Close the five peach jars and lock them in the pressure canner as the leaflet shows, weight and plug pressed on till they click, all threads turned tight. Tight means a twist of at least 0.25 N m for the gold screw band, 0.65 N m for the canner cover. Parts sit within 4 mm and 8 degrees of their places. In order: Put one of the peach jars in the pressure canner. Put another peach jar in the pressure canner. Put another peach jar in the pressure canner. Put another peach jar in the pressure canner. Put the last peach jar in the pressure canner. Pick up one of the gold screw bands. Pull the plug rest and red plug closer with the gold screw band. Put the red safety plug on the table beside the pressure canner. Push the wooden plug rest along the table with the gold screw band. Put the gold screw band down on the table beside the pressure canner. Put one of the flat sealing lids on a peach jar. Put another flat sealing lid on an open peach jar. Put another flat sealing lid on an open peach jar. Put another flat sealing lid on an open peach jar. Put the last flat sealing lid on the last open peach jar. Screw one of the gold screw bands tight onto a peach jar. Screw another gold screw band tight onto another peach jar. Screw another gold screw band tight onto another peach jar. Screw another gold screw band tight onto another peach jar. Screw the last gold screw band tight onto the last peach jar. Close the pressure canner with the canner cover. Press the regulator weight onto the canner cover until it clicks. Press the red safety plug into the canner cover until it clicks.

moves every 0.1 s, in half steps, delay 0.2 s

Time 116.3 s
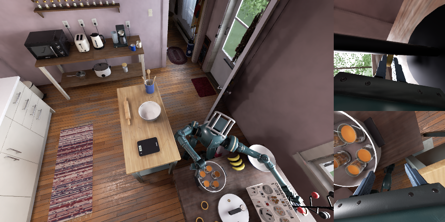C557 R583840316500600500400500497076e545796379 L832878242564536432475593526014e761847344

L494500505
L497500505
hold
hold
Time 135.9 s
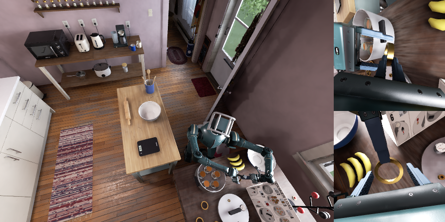C557 R687853300561578490485499401084e587820339 L692847300430571510570571490014e766834356

R500500500500500500473
hold
hold
hold
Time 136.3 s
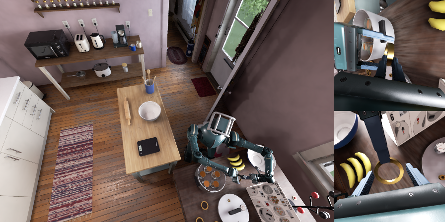C557 R687853300562578490485499401076e586820339 L692847300430571510570571490014e766834356

hold
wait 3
L500500500500500500524
hold
hold
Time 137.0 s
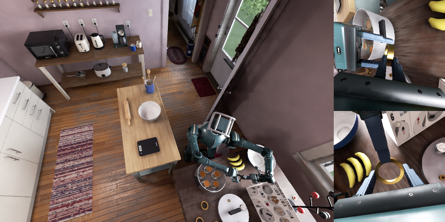C557 R687853300561578490485499401067e587820339 L692847300430571509570571490014e766834356

hold
hold
hold
L511488498498502496500
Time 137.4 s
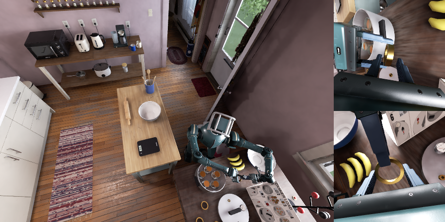C557 R687853300562578490485499401067e586820339 L692847300430571509570571490038e766834356

L532466493494504491500
L554442486485506482500
L574426481475508470500
L588418479470502462500
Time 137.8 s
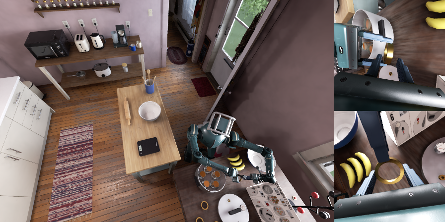C557 R687853300562578490485499401067e586820339 L695844299432573509572568488038e765833355

L597416480473490462500
L600424482483476466500
L602436484491466471500e490458508
L605446486497456476500e492448521
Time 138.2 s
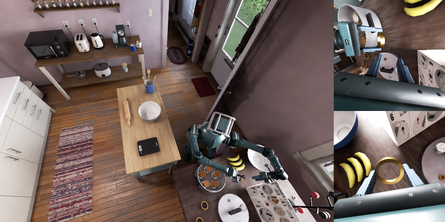C557 R687853300562578490485499401067e586820339 L713828295451587494586546477038e762825354

L616458488505444479500e490438535
L626470491510432485500e489440536
L632488493513424492500e492460526
L633508491511422498500e496480512
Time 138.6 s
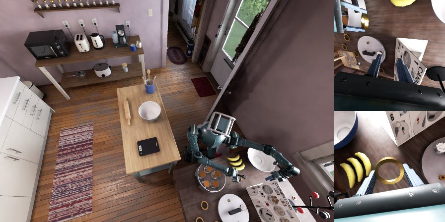C557 R687853300562578490485499401067e586820339 L735816292472594480595530505038e760815358

L628528488509426501500e502500504
L622544486504432501500e507512500
L619558484501440496500e513528495
L614568480497450493500
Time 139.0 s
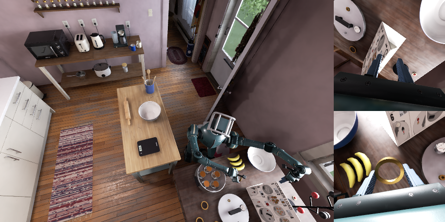C557 R687853300562578490485499401067e586820339 L762816290485596477579526555038e759810361

L609576477495460487500
L606582474492470480500
L597584473493480475500
L590584473492490473500
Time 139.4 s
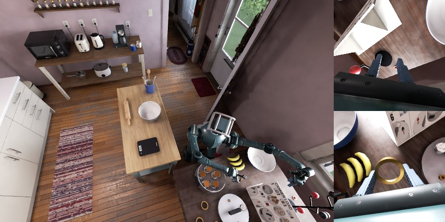C557 R687853300562578490485499401067e586820339 L786829286498596473555524580038e762816360

L582582470493498468500e518554505
L577582471491502464500
L572578470491506464500
R500500500 L567574471489510463500
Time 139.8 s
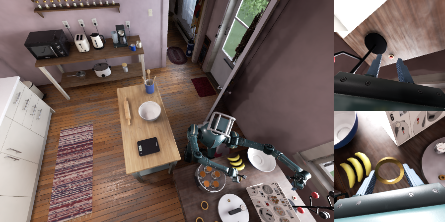C557 R687853300562578490485499401067e586820339 L805846280519593468551518584038e766825360

L561570469488514462500
L556568469488514462500
L552564468485516462500
L546558469484518464500
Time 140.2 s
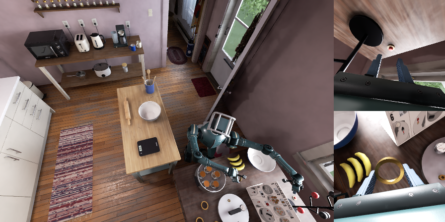C557 R687853300562578490485499401067e586820339 L819862274540582460560510579038e769834363

L538552473485516470500
L529542479486514475500
L515524489
hold
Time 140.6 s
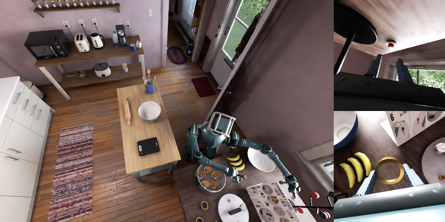C557 R687853300561578490485499401067e587820339 L829874267554566447570501572038e771840366

hold
hold
L511518488500500500493e494504481
L521534478
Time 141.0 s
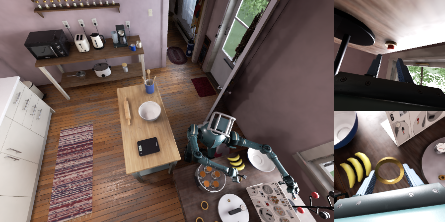C557 R687853300562578490485499401067e587820339 L831877266555560443572500569038e771841367

L521538478
L516524484498500499500
L511516488
L509512491
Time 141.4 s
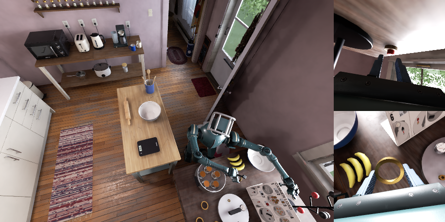C557 R687853300561578490485499401067e587820339 L834882262555561443572500569031e769842360

L507510493
L507510493
hold
L501502498
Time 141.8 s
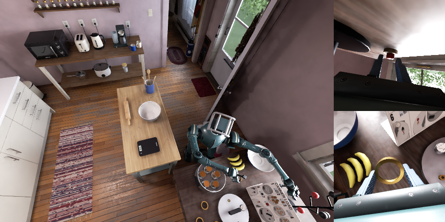C557 R687853300561578490485499401067e587820339 L836885260555560442572500569031e766843355

L500500500
L500500500500500500478
hold
L500500500
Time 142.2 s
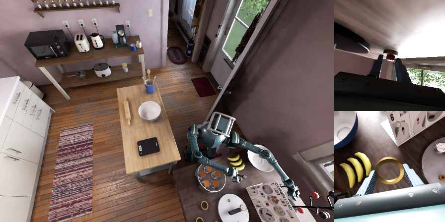C557 R687853300562578490485499401067e587820339 L837886260555560442572500569031e766843354

hold
hold
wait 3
L500488500
L500474500
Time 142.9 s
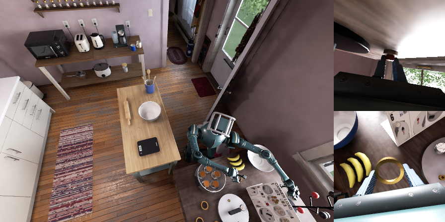C557 R687853300562578490485499401067e587820339 L837886260555560442572500569018e766843354

L497466505503498502500
L491464513505496506500
L475452532512490514500
L458436549520486524500
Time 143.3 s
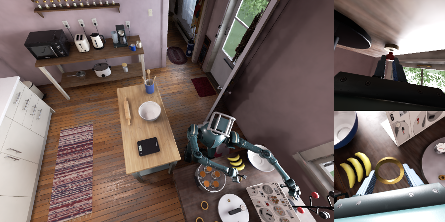C557 R687853300562578490485499401067e587820339 L837882260555561443572500570018e766842355

L443420557524486532500
L433414560525486534500
L428410557523490533500
R496498499 L422408552520496534500
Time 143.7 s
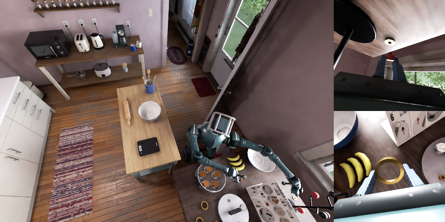C557 R687853300562578490485499401067e587820339 L829869269549575456566502575018e768837360

R477486498500504500500 L416408546519500533500e486452492
R455474498500510500500 L411408540515504530500e484448491
R441466497500512500500 L405408534515512528500
R437466500499512502500 L402414529512518525500
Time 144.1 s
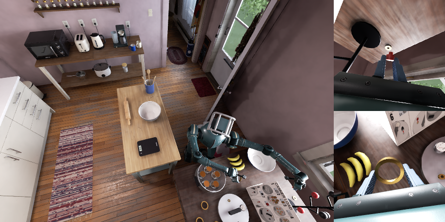C557 R685852300561578490484499401067e585819339 L813850281531590469562505578018e767829360

R437466500500512500500 L396418522511522522500
R437466500500512500500e447476519 L392422517509528519500
R436466497500512500500e451476522 L385428510507536515500e479458495
R438466498502510501500e452480523 L381436506504542512500e479452505
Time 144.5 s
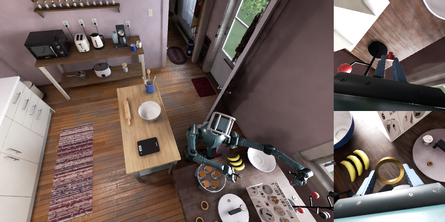C557 R672845300560578484475499403067e573815342 L793831287511596475569510572018e763820359

R442468499502510501500 L376448503500548510500e483456510
R451472497500510500500 L372460498498552506500e485468507
R471484499 L368478493495558504500e491486499
L366496489489564502500e499500494
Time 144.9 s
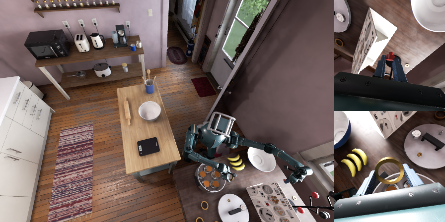C557 R659837299559578479467499406067e563810346 L768817289496597477586515549018e759811360

L368516486484568501500e507514497
L373532486480568501500e511522498
L376548486476566503500
L382562488475564504500
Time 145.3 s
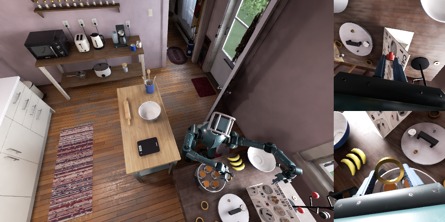C557 R655835299558578478465499406067e560809348 L740816288486596475599516505018e759810360

L388576489474562506500
L395582492473558508500
L407584493473550510500
L420582495475542512500e517540507
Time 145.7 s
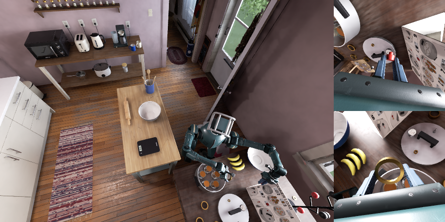C557 R655835299558578478465499406067e560810348 L716828286471590468590514458018e762818359

L431580498479536512500
L437576500482534512500
L441576500482530512500
L446578501482526515500
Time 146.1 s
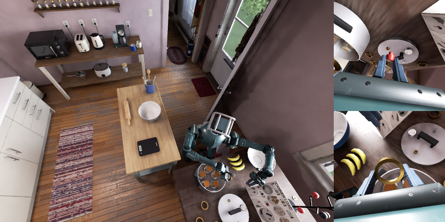C557 R655835299558578478465499406067e560810348 L698845285455582465571509430018e766826360

L449578503482524515500
L453578504485524514500
L455578505485522514500
L457578506487520515500
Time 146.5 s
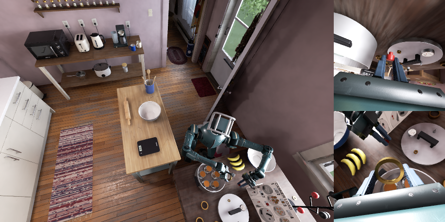C557 R655835299558578478465499406067e560810348 L686861285441573465554505416018e768833360

L462570505488518514500e495512487
L471554504490514510500
L483530503
L496512502499502502500
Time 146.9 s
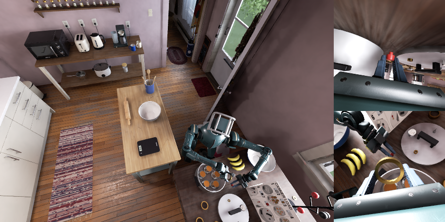C557 R655835299558578478465499406067e560809348 L677877286428563469540501408018e767838358

hold
L500500500
L500502500
L500512500
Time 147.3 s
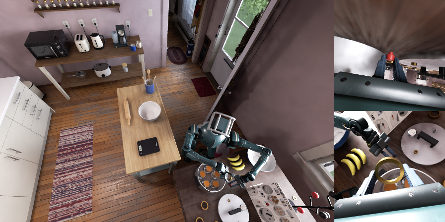C557 R655835299558578478465499406067e560809348 L675881287426560470537500407018e767839357

L500524500
L500524500
L500518500
L500514500
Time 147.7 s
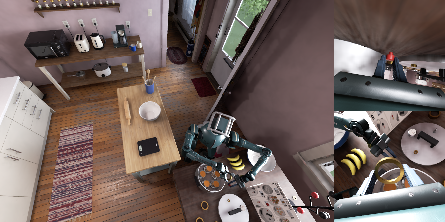C557 R655835299558578478465499406067e560809348 L675884287426560470537500407018e767839357

L500514500
hold
hold
hold
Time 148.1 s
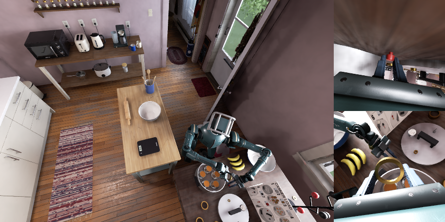C557 R655835299558578478465499406067e560809348 L675886287426560470537499407018e767840357

L500506500
L500504500501500498520
hold
L500500500
hold
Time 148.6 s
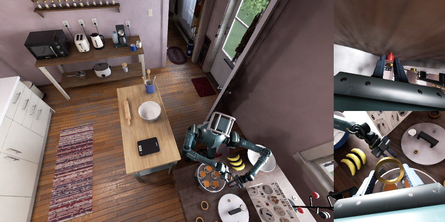C557 R655835299558578478465499406067e560809348 L675887287426560470537500407026e767840357

L502496501
L509482504
L517464507503500500500
L523448509510496492500
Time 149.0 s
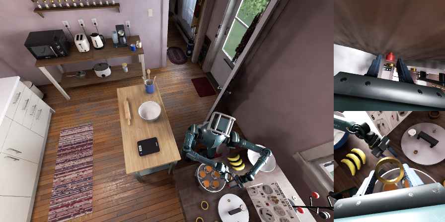C557 R655835299558578478465499406067e560809348 L675886287426560470537500407038e767840357

L523438509521492483500
L515420510538492480500
L505404511553492481500e467434457
L495394511562492488500e454424448
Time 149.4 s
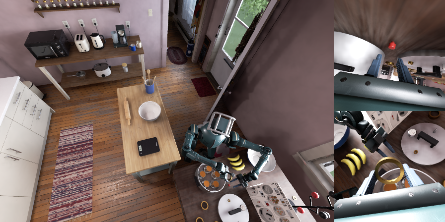C557 R655835299558578478465499406067e560809348 L680874289432569474541507409038e768838359

L486390512567490496500
L476388513568486504500
L469386513567482508500
L462390512567476513500
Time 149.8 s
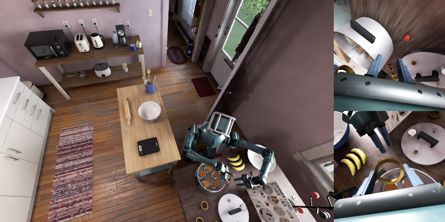C557 R655835299558578478465499406067e560810348 L679852291438578504549543424038e759824349

L454398509566470514500e457466475
L451426510551468507500e469468488
L455456512534472500500e481472499
L473482510518484498500e492486501
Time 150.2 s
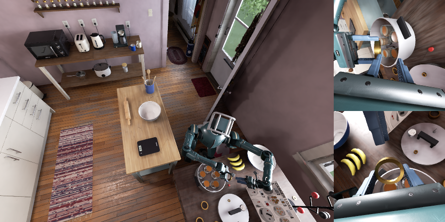C557 R655835299558578478465499406067e560810348 L670829294429565527554575463038e748815341

L492496501
hold
L500500500
L499502502500500500488
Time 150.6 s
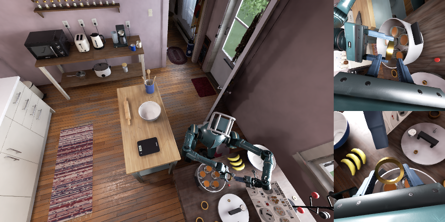C557 R655835299558578478465499406067e560810348 L665825295427562527558578478038e745811341

L489510505
L480520508
L477520508
L481516506
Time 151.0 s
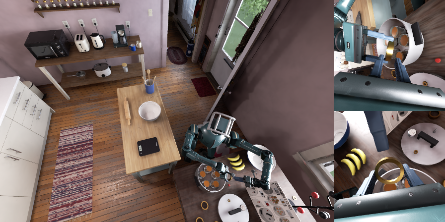C557 R655835299558578478465499406067e560810348 L664827296427562527558578478026e745812341

L485512507
L488510504
L493506503
hold
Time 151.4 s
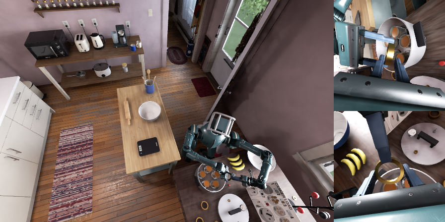C557 R655835299558578478465499406067e560810348 L660830298427562527558578478026e745812340

hold
L501500498500500500481
hold
L500500500
hold
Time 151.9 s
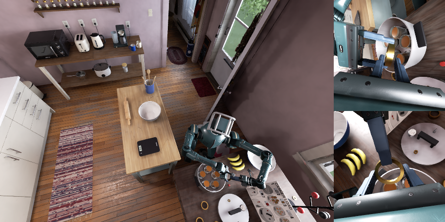C557 R655835299558578478465499406067e560810348 L660830298427562527558578478026e745813340

hold
hold
hold
hold
R498500499500500500523
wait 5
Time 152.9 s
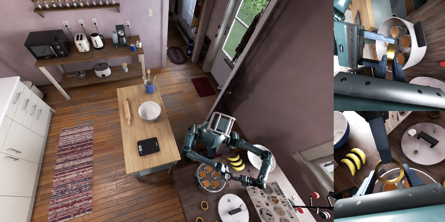C557 R655835299558578478465499406067e560810348 L659830298427562527558578478014e745813340

hold
hold
R502500501
hold
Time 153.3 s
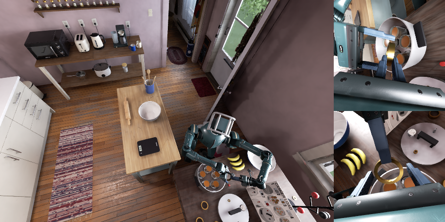C557 R655835299558578478465499406089e560810348 L660831298427562527558578478014e745813340

L510492497
L527476490
L543464484500498500500
L550460481498496499500
L561456477496482495500
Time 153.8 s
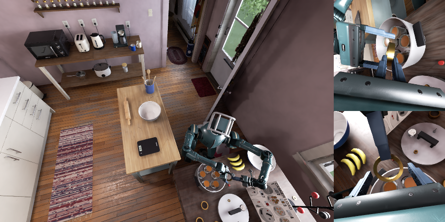C557 R655835299558578478465499406090e560810348 L662828297427562527558578478014e746812340

L577452471495458489500e531482546
L595448466494440484500e538478561
L607446465492434480500e533478560
L615448466494432477500e526486550
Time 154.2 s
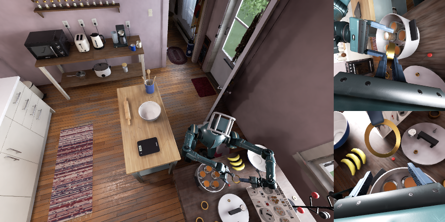C557 R655835299558578478465499406090e560810348 L675819291426566514564575485014e749810345

L620450472497432476500e517492534
L624456477500432476500e510492524
L626460484504434473500
L629466490508436474500e494480513
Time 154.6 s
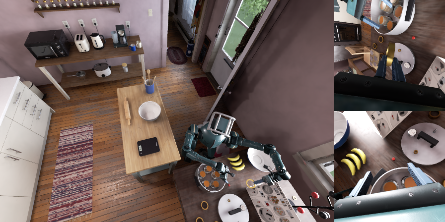C557 R655835299558578478465499406090e560810348 L699808285439576477574565518014e755807356

L632472497510438475500
R500500500 L634480504514440476500
L634488511516444477500
L633500515517446480500
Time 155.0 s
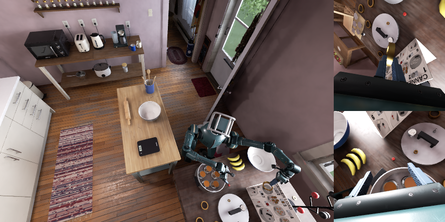C557 R655835299558578478465499406090e560810348 L727800282469586459567550555014e755804359

L633510520519450484500
L629522525519454487500
L624534526518458488500
L619546525515462493500
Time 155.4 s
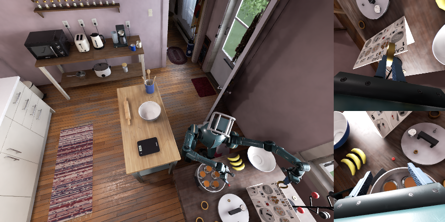C557 R655835299558578478465499406090e560810348 L755800285497593463545534583014e752800360

L614558522511466495500e522532493
L608568517507468497500e529542496
L601576512503468500500e530542502
L594582505496470502500e531548505
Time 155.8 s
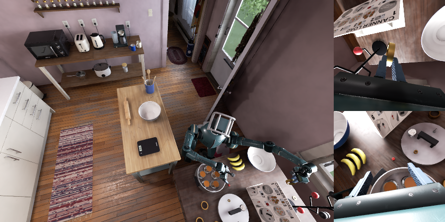C557 R655835299558578478465499406090e560810348 L781809290510596474520523595014e754803359

L590588497490472503500e533556506
L583590490488472504500
L572586485486474502500
L561578479482476502500
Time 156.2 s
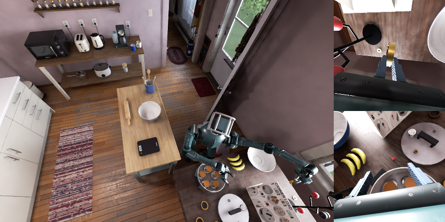C557 R655836299558578478465499406090e560810348 L801826291514596475498525597014e761814359

L552570478482478502500
L546566476481478499500
L541562473481478499500
L541562470480478498500
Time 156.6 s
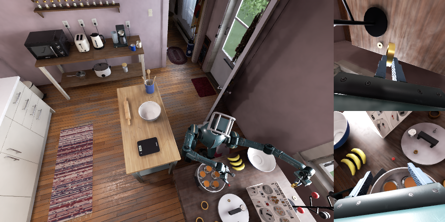C557 R655835299558578478465499406090e560810348 L815843287517593467480536591014e766824361

L540560467478478497500
L541560466478478497500
L540560464477476494500
L535556464477476494500
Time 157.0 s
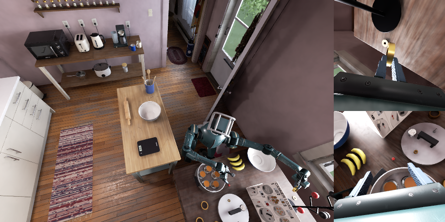C557 R655835299558578478465499406090e560810348 L824857281525587458466549580014e768831363

L531548466480478493500
L523534474486484495500
L511516488492492497500
L501502498
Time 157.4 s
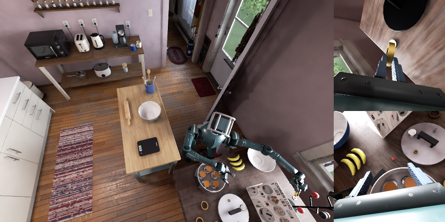C557 R655835299558578478465499406090e560810348 L832869273536579450455562565014e769836362

hold
hold
L493514510496500495500
L486528520491500491500
